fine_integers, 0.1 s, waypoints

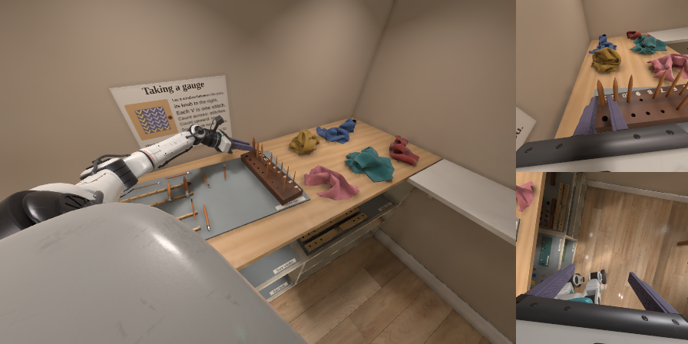R 274 -280 331, 15 4 -99, -29 -95 -8, 128. L 613 557 97, 83 -22 -50, -26 -97 0, 25. Base. Head 42 41. Camera 132 57 544, 56 51 -66, 67 -74 0
27427,-27976,33088,-30418,4653,-2152,12800,61340,55669,9690,25962,-3448,14921,2472,0,0,0,7397,7193

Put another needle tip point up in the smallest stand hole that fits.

27457,-28008,33102,-30499,4552,-2117,12800,60529,55902,10228,25839,-3371,14903,2472,1,-4,-3,7377,7196
